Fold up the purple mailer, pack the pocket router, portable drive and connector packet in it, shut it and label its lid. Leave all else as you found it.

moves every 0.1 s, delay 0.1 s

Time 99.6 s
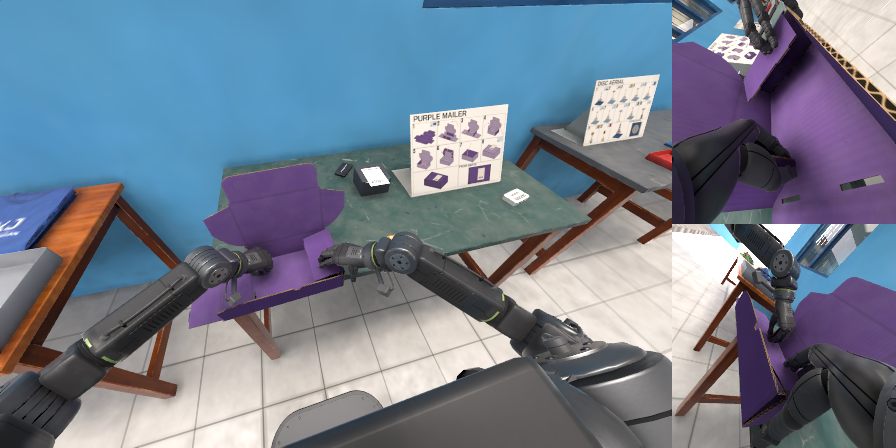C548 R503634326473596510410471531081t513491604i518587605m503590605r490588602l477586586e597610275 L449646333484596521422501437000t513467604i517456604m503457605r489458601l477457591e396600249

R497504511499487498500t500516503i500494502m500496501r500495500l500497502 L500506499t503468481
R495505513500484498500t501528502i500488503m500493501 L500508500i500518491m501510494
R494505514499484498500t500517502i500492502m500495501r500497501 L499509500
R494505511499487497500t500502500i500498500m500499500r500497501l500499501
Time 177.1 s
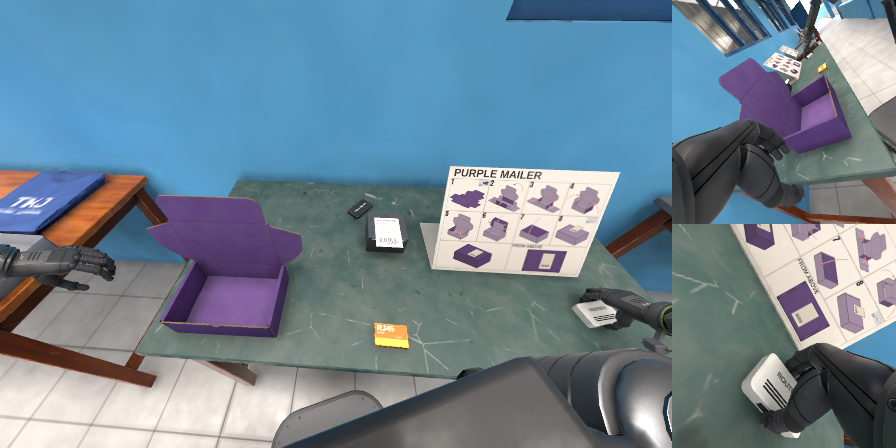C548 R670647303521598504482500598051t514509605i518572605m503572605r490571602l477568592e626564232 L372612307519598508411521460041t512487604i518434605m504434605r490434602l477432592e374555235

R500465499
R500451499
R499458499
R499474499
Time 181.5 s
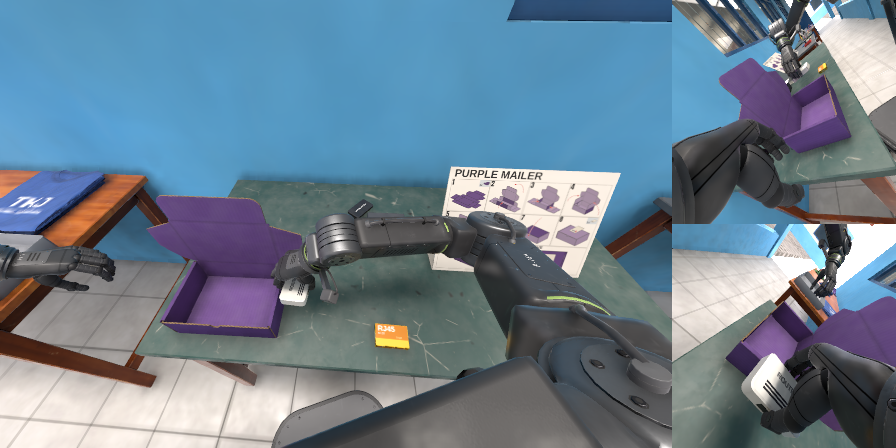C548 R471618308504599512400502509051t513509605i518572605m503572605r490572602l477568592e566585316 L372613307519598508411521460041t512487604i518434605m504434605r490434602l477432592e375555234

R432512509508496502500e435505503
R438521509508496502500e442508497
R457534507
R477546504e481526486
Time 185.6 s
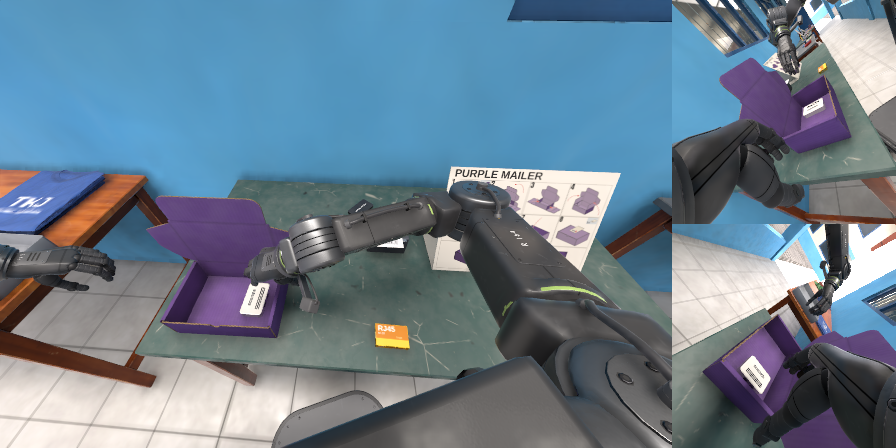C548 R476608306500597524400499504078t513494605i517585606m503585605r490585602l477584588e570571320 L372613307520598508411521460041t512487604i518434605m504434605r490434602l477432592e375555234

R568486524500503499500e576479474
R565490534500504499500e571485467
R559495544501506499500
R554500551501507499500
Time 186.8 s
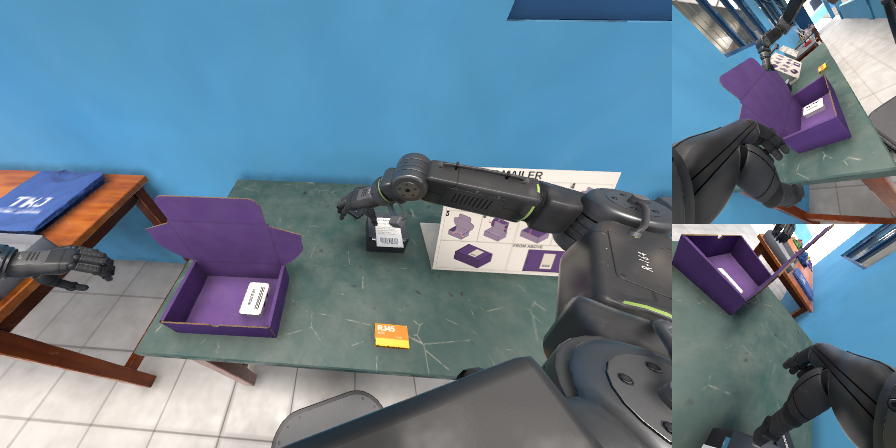C548 R518610356507597522406500533078t513494605i517585606m503585605r490585602l477584588e602565304 L372612307519598508411521460041t512487604i518434605m504434605r490434602l477432592e375555234

R513521570500518500500e473507520
R511522570500519500500
R509524570500519500500
R507526569500520500500
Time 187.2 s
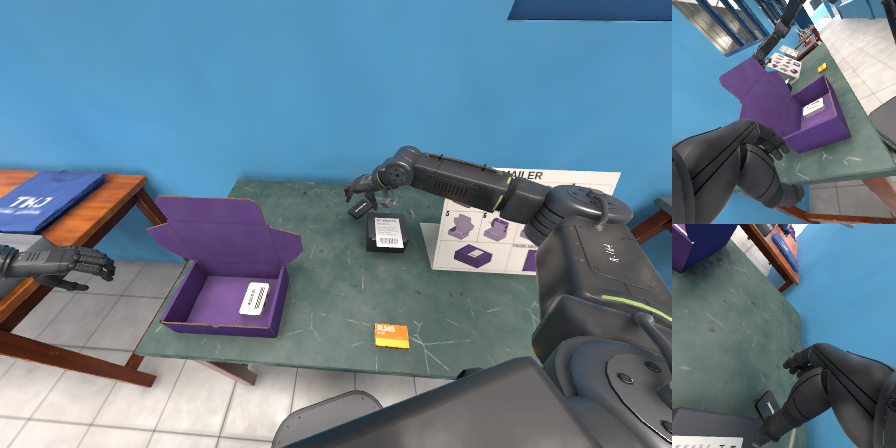C548 R522618379511598519414500551078t513494605i517585606m503585605r490585602l477584588e593568310 L372612307519598508411521460041t512487604i518434605m504434605r490434602l477432592e375555234

R505531566500519500500
R504533560500518500500
R502526541
R501516522501507500500
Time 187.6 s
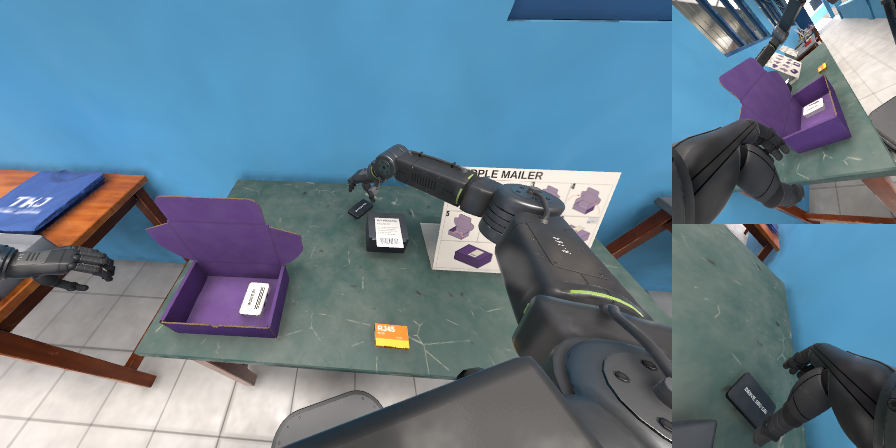C548 R524628399514598514426501567078t513494605i517585606m503585605r490585602l477584588e578573317 L372613307519598508411521460041t512487604i518434605m504434605r490434602l477432592e375555233

R500506507
hold
hold
hold
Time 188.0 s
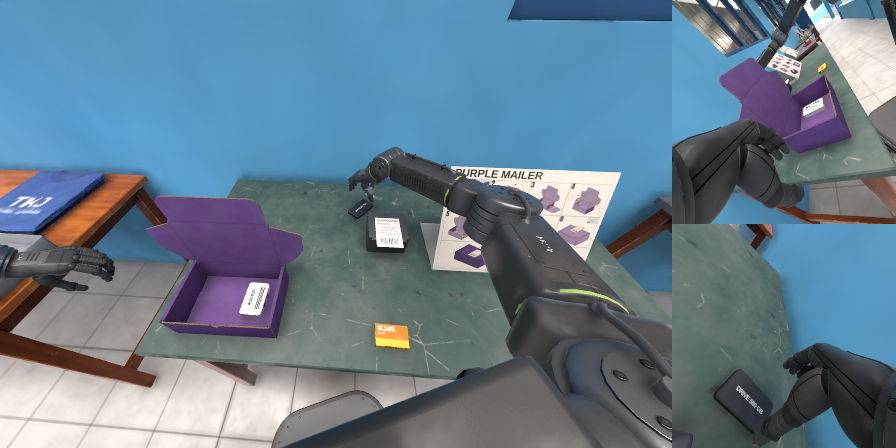C548 R524629401514598515427500568078t513494605i517585606m503585605r490585602l477584588e575574317 L372612307519598508411521460041t512487604i518434605m504434605r490434602l477432592e375555234

hold
hold
hold
R500500498
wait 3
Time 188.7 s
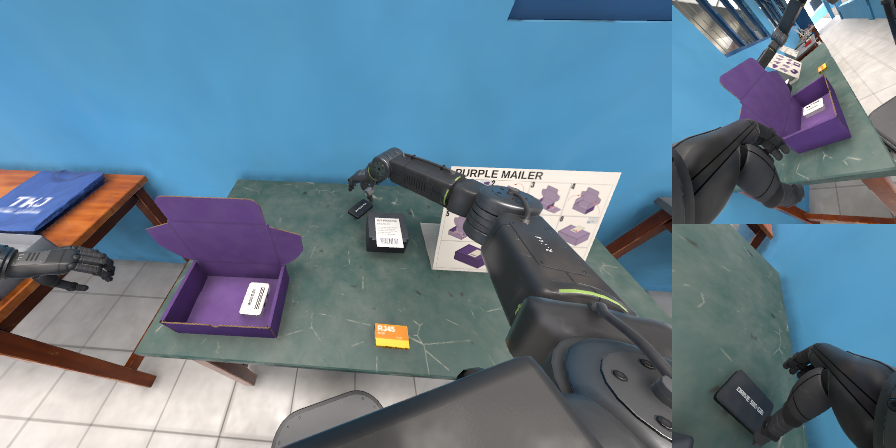C548 R524629401514598515427500568078t513494605i517585606m503585605r490585602l477584588e575574317 L372612307519598508411521460041t512487604i518434605m504434605r490434602l477432592e375555233

R503514500
R505528500t500501500i500499500m500499500r500499500l500501500
R506538500t500503501i501500500
R505540500t500510502i500497501m500497500r500496500l500498501
R504534500t499503500i500497500m500497500
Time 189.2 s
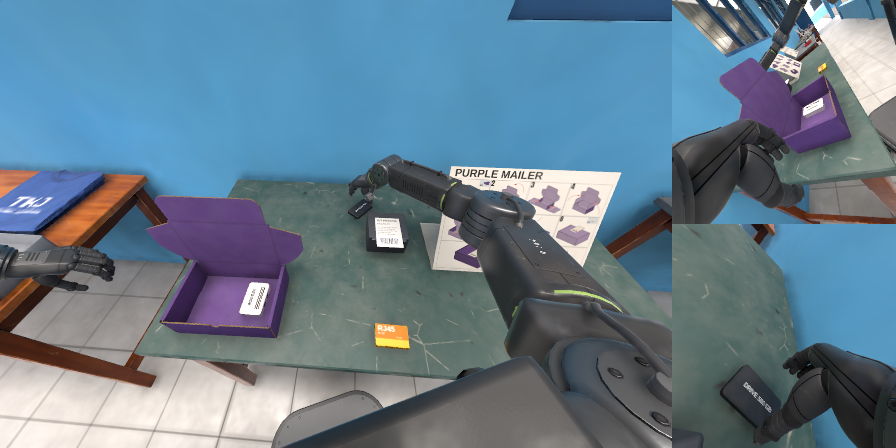C548 R525639401514598515427500568074t513497605i518584606m503584605r490584602l477584588e572578317 L372612307519598508411521460041t512487604i518434605m504434605r490434602l477432592e375555233

R502527499t500503500i500498500m500499500e486510500
R502517498t500509501i500495501m500498500
Rt500498499i500500499m500499500
Rt500503500i500498500m500498500
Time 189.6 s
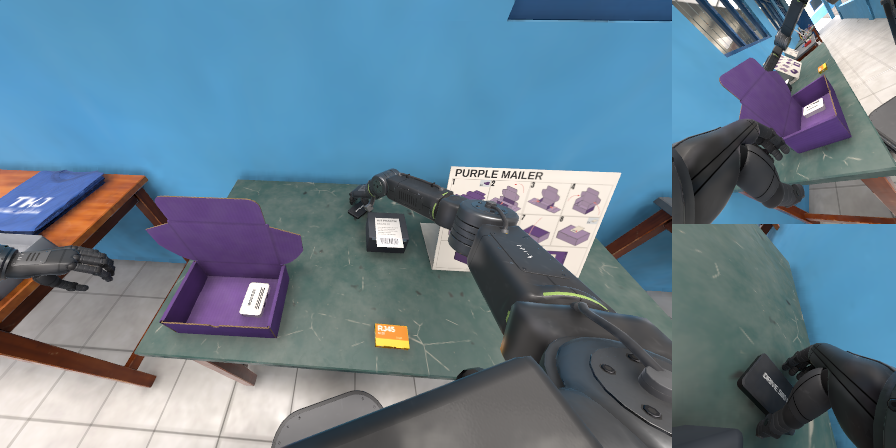C548 R525647401514598515427500568063t513504606i517579607m503581605r490582602l477582589e570581316 L372613307519598508411521460041t512487604i518434605m504434605r490434602l477432592e375555233

Rt500493498i500503499m500498500r500497500l500499500
Rt500501499i500497499m500493500r500491500l500494502
Rt500506499i500491499m500488500r500487500l500491503
Rt500510500i500490500m500488500r500487500l500490502
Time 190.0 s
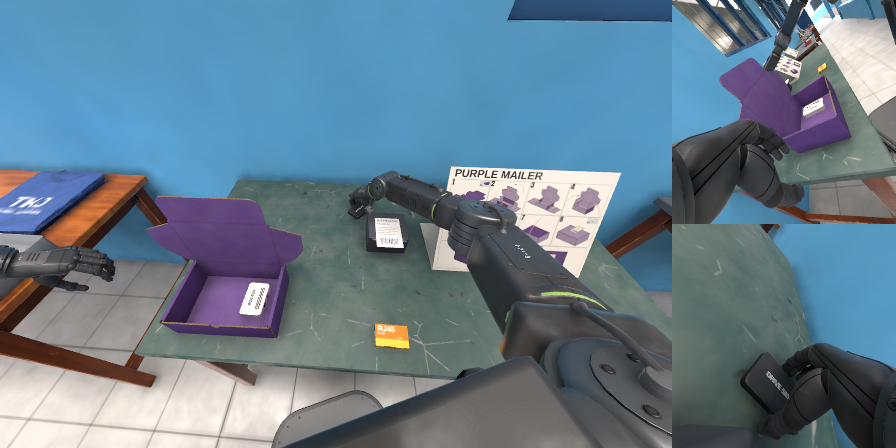C548 R525647401514598515427500568060t513503605i517576605m503575605r490574602l477577591e570581317 L372613307519598508411521460041t512487604i518434605m504434605r490434602l477432592e375555234

Rt500511500i500489500m500493500r500495500l500492501
Rt500504500i500495500m500495500r500496500l500495500
R501499499500501500500t500498500i500495500m500500499r499500500l500497500
Rt500504500i500499500m500498500l500497500
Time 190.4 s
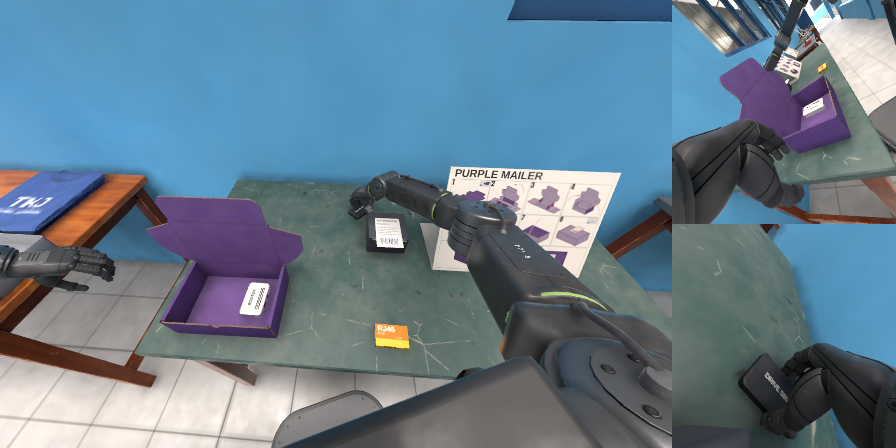C548 R525647401514598515427500568049t513507605i517569605m503569606r490568602l477569592e570581317 L372613307519598508411521460041t512487604i518434605m504434605r490434602l477432592e375555234

Rt500515499i500495500m500497499r500498500
Rt501524496i500491499m500494499r500497500
Rt501523496i500490499m500493499
Rt501523495i500487498m500491498l500498500
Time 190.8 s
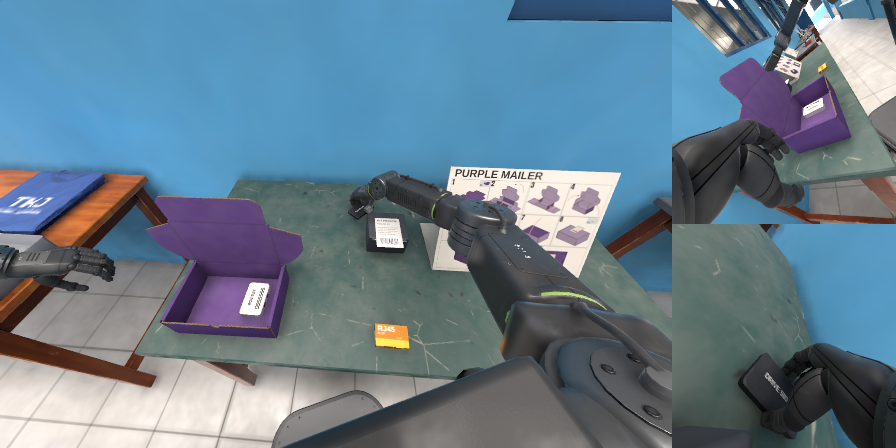C548 R525647401514598515428500569047t514510605i517569605m503569605r489567602l477566592e570581317 L372613307519598508411521460041t512487604i518434605m504434605r490434602l477432592e375555234

R500498499t500523496m500490498r500497500l500497500
R500492499
R501483499
R501465499
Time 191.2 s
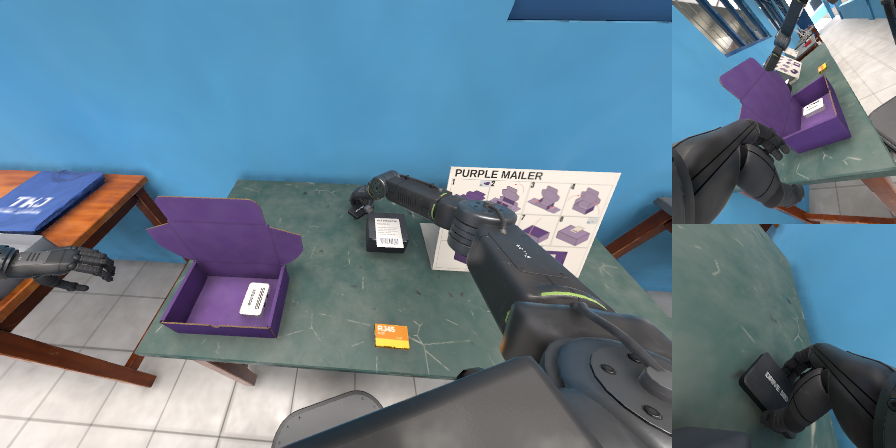C548 R525646401514598515428500569047t514509605i518569605m503568605r489566602l477564592e570580317 L372613307519598508411521460041t512487604i518434605m504434605r490434602l477432592e375555233

R501452498
R501457498
Rr501497500
hold
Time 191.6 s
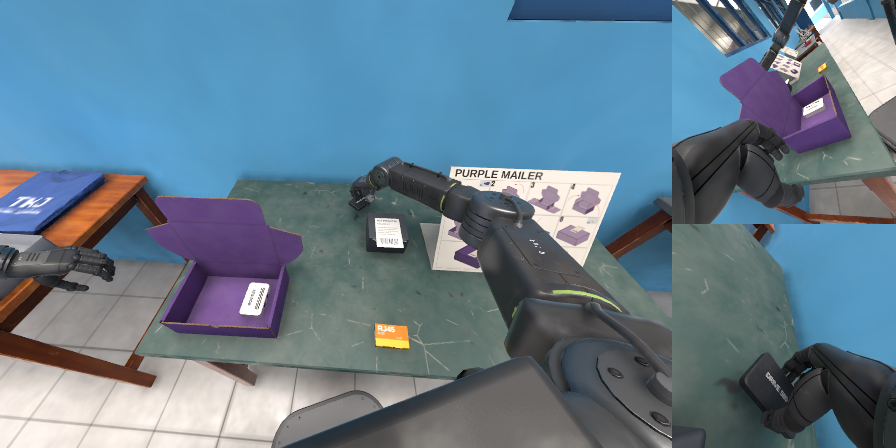C548 R525633401514598515428500569047t513509605i518568605m503568605r489566602l477563592e575575317 L372613307519598508411521460041t512487604i518434605m504434605r490434602l477432592e375555234

hold
hold
hold
hold
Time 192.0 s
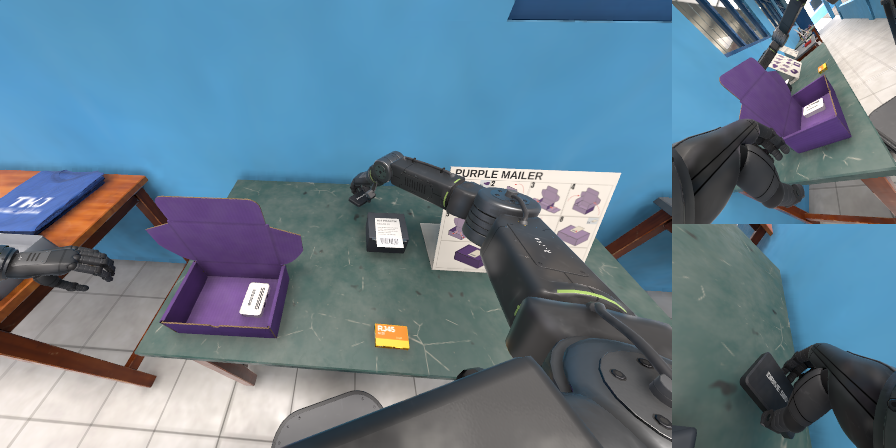C548 R525632401514598515428500569047t513509605i518568605m503568605r490565602l477563592e575575317 L372613307519598508411521460041t512487604i518434605m504434605r490434602l477432592e375555233

hold
R501499499
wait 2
R501484498
R501469498
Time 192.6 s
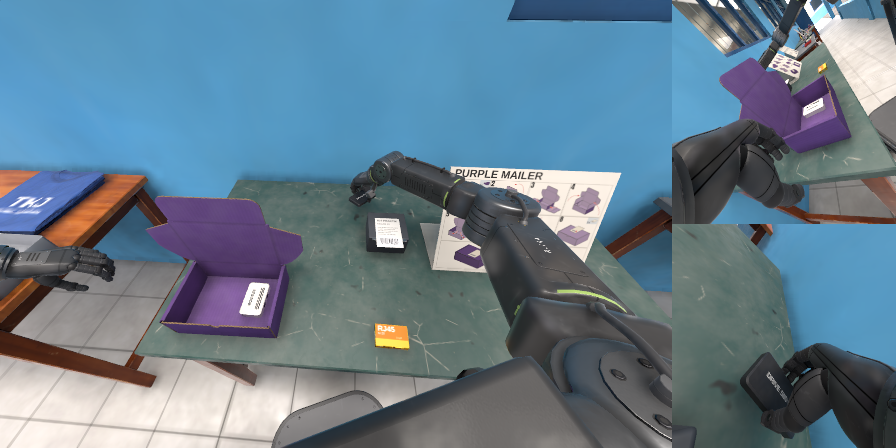C548 R525631401514598515428500569047t513509605i518568605m503568605r490564602l477563592e575574317 L372613307519598508411521460041t512487604i518434605m504434605r490434602l477432592e375555233

R502457499
R501456499
R501467499
hold
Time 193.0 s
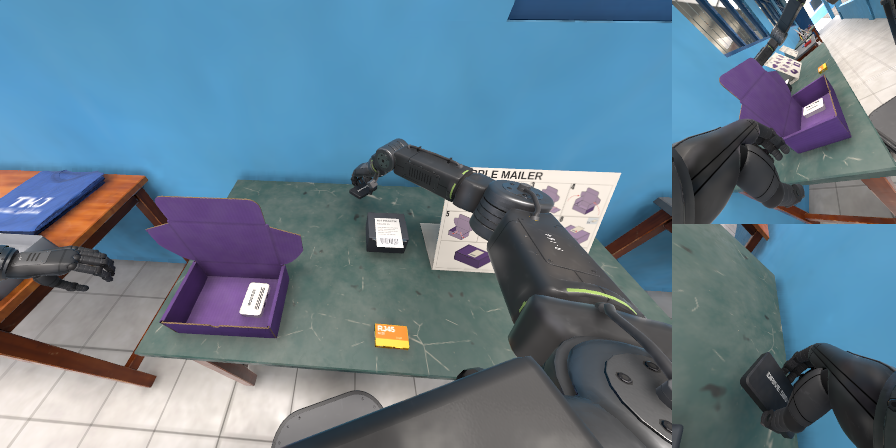C548 R525620401514598515428500569047t513509605i518568605m503568605r490564602l477563592e578569317 L372613307519598508411521460041t512487604i518434605m504434605r490434602l477432592e375555234

hold
hold
hold
hold
B499506496
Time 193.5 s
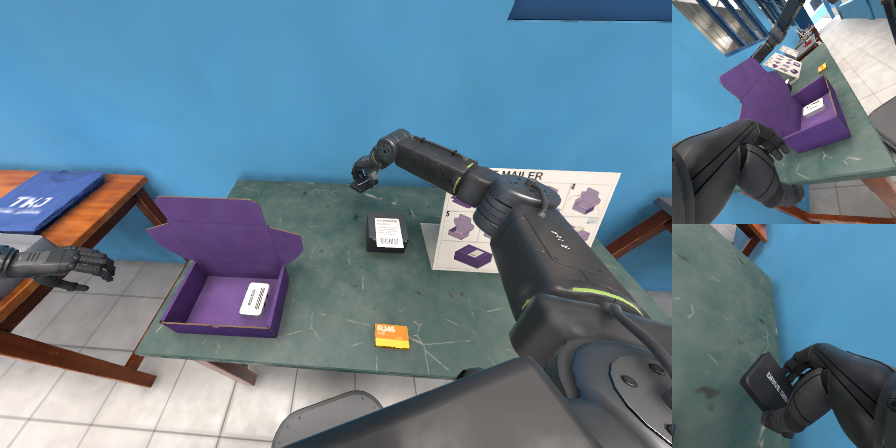C548 R525617401514598515428500569047t513509605i518568605m503568605r490564602l477563592e578568317 L372613307519598508411521460041t512487604i518434605m504434605r490434602l477432592e375555233

Rr499498499 B497516490
B494527483
B492537477
B490546472
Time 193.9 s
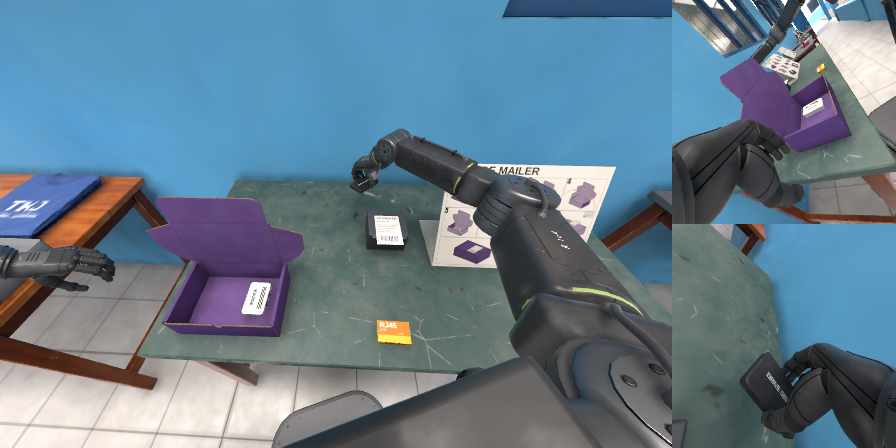C548 R525617401514598515428500569047t513509605i518568605m503568605r489564602l477563592e577568317 L371612306519598508411521460041t512487604i518434605m504434605r490434602l477432592e374555233

B489554467
B488560463
B488564461
B488565460
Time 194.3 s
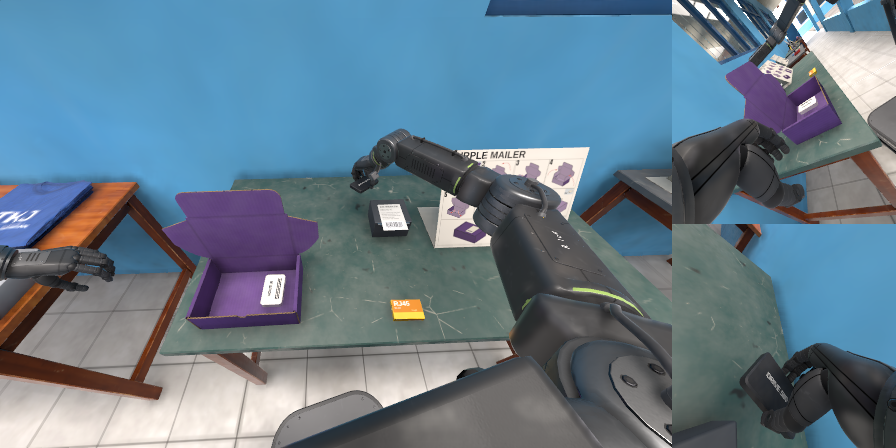C548 R525617401514598515428500569047t513509605i518568605m503568605r489564602l477563592e578568317 L372612307519598508411521460041t512487604i518434605m504434605r490434602l477432592e374555234

B488564460
B488561462
B489556465
B490550469
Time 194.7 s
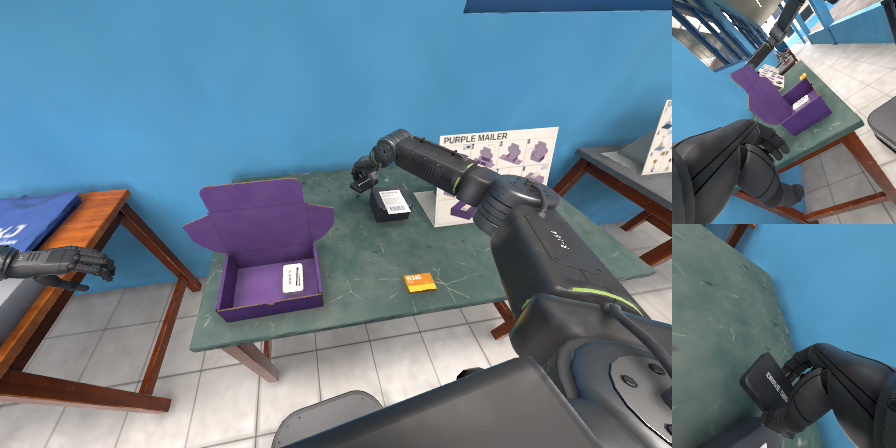C548 R526617401515598515428500569047t513509605i518568605m503568605r489564602l477563592e577569316 L372613307520598508411521460041t512487604i518434605m504434605r490434602l477432592e373555234

B492541475
B494531481
B496520487
B498509494
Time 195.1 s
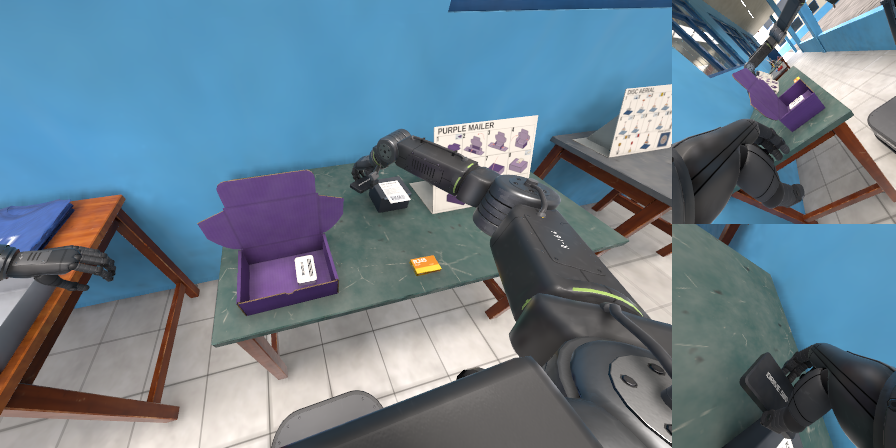C548 R526617401515598515428500569047t513509605i518568605m503568605r489564602l477563592e579569318 L373613307520598508411521460041t512487604i518434605m504434605r490434602l477432592e376555234

hold
hold
hold
hold
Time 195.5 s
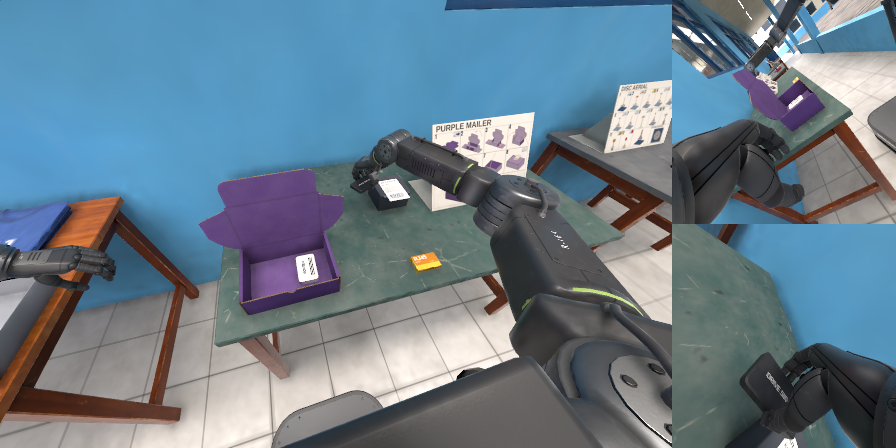C548 R525617401514598515428500569047t513509605i518568605m503568605r489564602l477563592e578568317 L372612307519598508411521460041t512487604i518434605m504434605r490434602l477432592e374555233

R503498477502494503500
R507498456503488506500
R510500437504482508500
R509502429504480508500
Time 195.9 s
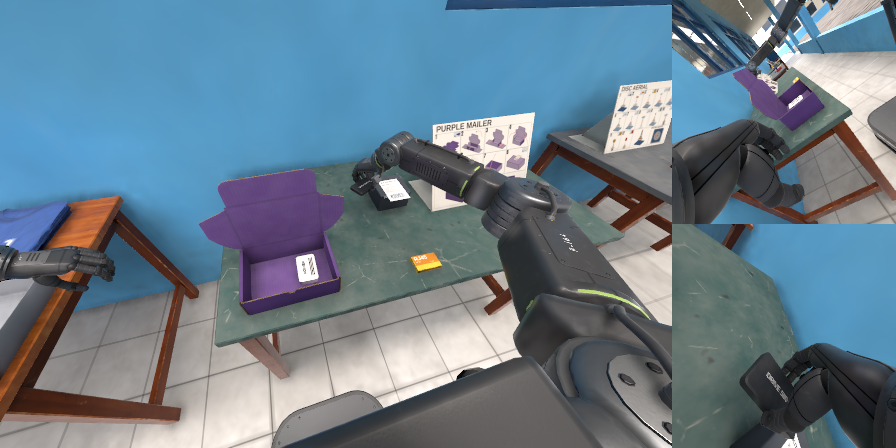C548 R527617391508598519421495561047t513509605i518568605m503568605r489564602l477563592e590570312 L372613307520598508411521460041t512487604i518434605m504434605r490434602l477432592e375555233

R505502426504479508500
R501501425504479507500
R496497426504479506500e538493466
R491494427504480505500e531491470
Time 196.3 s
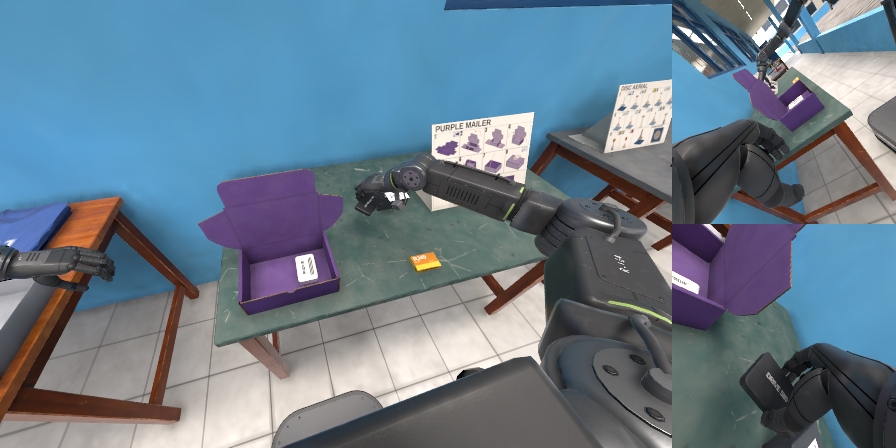C548 R527617371497597525411486544047t513509605i518568605m503568605r489564602l477563592e605569300 L372613307519598508411521460041t512487604i518434605m504434605r490434602l477432592e375555234

R484492429503480504500e523490477
R476490431503481503500
R466491437502482501500
R457492443502482500500t499524496m501490498r501499500
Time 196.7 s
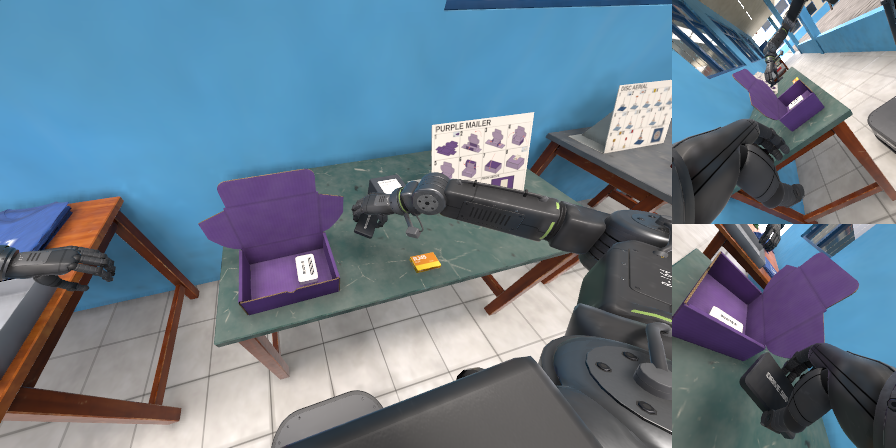C548 R521615350488595528405481524046t513509605i518568605m503568605r489564602l477563592e611567294 L372613307519598508411521460041t512487604i518434605m504434605r490434602l477432592e375555234

R448495452502483498500
R441498461501483497500
R436501470501484496500
R432504477500485495500
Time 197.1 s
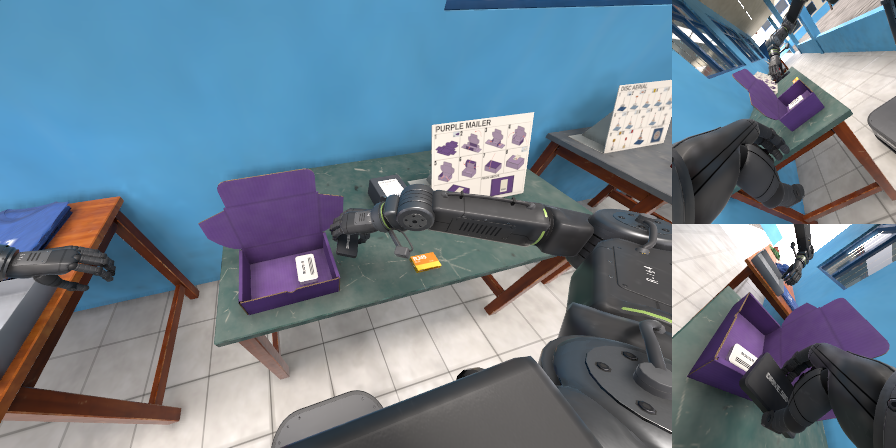C548 R504614335485595527402483505047t512509605i518568605m504568605r489565602l477563592e602572302 L372613307519598508411521460041t512487604i518434605m504434605r490434602l477432592e375555234

R431506483500485494500e435514542
R430508487499485493500
R430510490499486492500
R430512493498487492500t502524496i499488499
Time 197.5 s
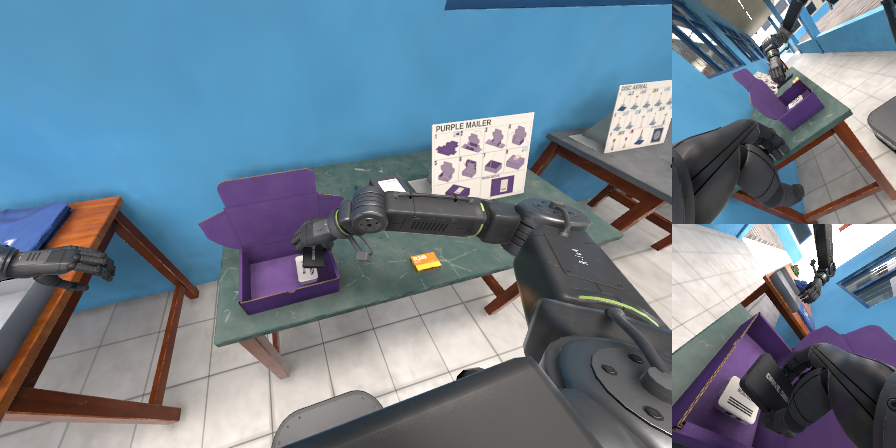C548 R482616330488596524401491488047t512509605i518568605m504568605r490565602l477563592e581576315 L372612307519598508411521460041t512487604i518434605m504434605r490434602l477432592e375555234

R431516496498487492500
R436522497498488493500
R455534498
R476545499500496498500
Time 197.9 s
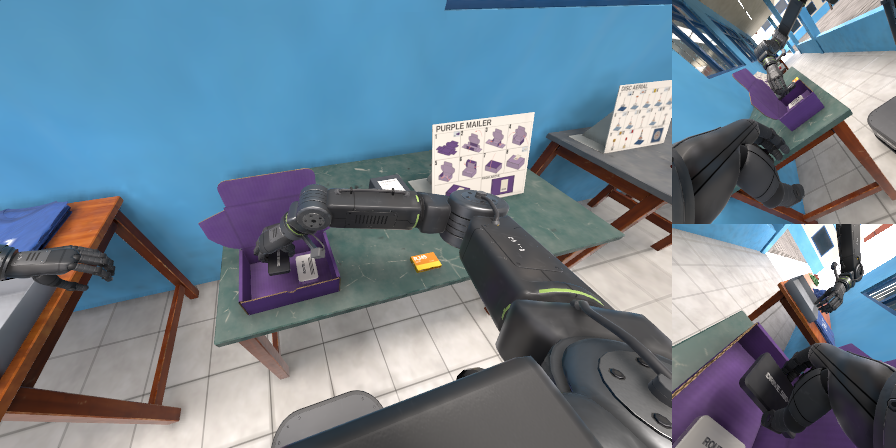C548 R461622328494598520403499475047t513509605i517568605m504568605r490565602l477563592e557578320 L372612307519598508411521460041t512487604i518434605m504434605r490434602l477432592e375555234

R492554499e485523492
R500555500
R502548500
R502536500
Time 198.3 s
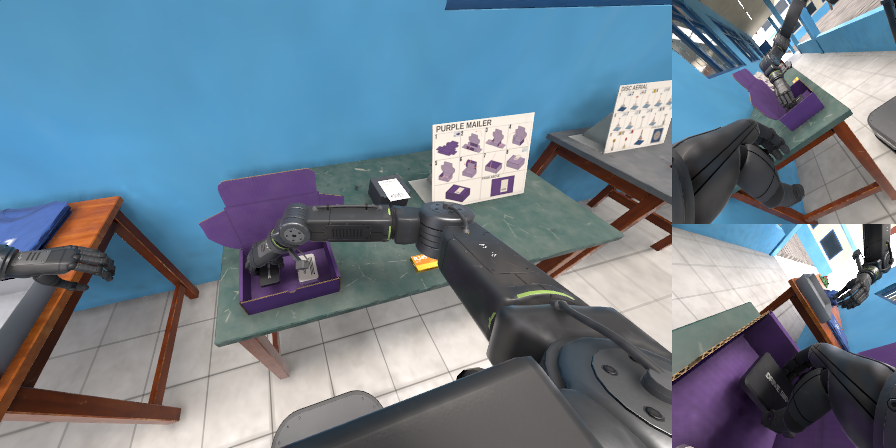C548 R456638328495598520404501473047t513509605i517568605m504568605r490565602l477563592e553586317 L372612307519598508411521460041t512487604i518434605m504434605r490434602l477432592e375555234

R502521500
R502510500t501518498i500491499m500493498r500499500
Rt500506500i500497500m500497500
Rt500499500i500501500m500501500r500501500l500501500
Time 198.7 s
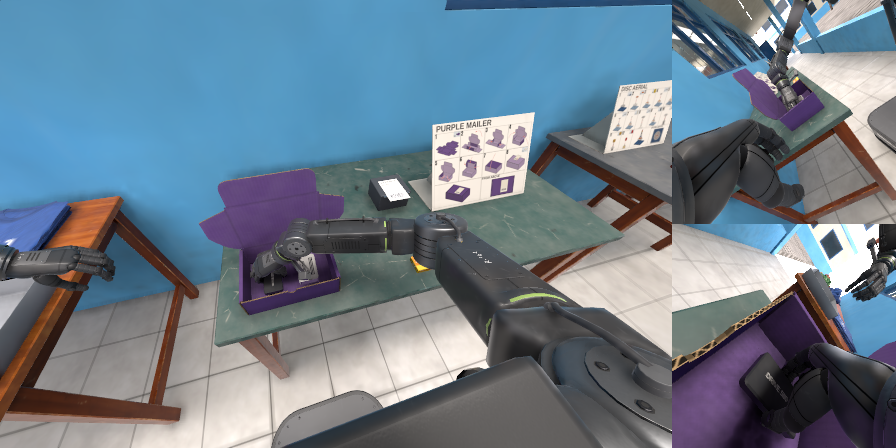C548 R457646328495598520404500473047t513509605i518569605m504568605r490565601l477563592e553588316 L372613307519598508411521460041t512487604i518434605m504434605r490434602l477432592e375555234

Rt500499500i500502500r500502500l500502500
Rt500499500i500502500m500502500r500503500l500503500
Rt500498500i500502500m500502500r500504500l500503500
Rt500494500i500505500m500506500r500509501l500507500
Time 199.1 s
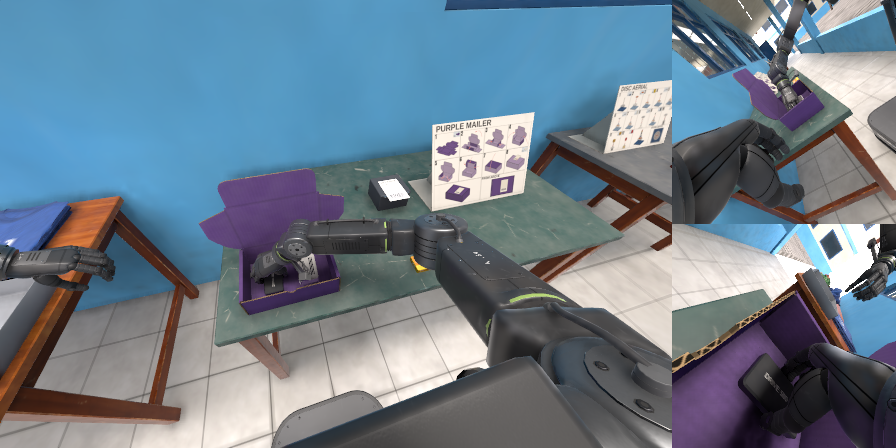C548 R457646328494598520404500473051t513507605i518571606m504570606r489566601l477566592e553589316 L372613307519598508411521460041t512487604i518434605m504434605r490434602l477432592e375555234

Rt500493500i500507500m500507500r500511500l500512499
Rt500495500r500510500
Rl501505499
Rr500502500l500502499
